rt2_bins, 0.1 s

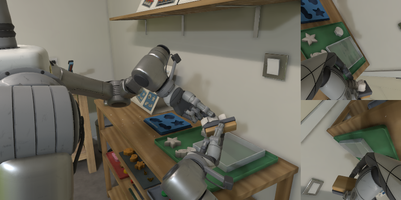R 538 -177 188, 76 27 59, 50 34 -80, 20, tips 15 26 134, 16 76 135, 7 49 68, -11 46 61. L 539 -132 219, 33 -87 -36, -56 -49 67, 15, tips 15 -29 133, 17 -72 136, 7 -48 68, -11 -47 60. Base. Camera 55 -554 480, 51 80 -31, 83 -55 -4

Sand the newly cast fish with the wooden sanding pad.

0 128 128 128 128 128 128 244 128 128 128 128 128 128 128 128 128 128 128 128 135 123 130 128 128 128 254 128 128 128 128 128 128 128 128 128 128 128 128 128 128 128
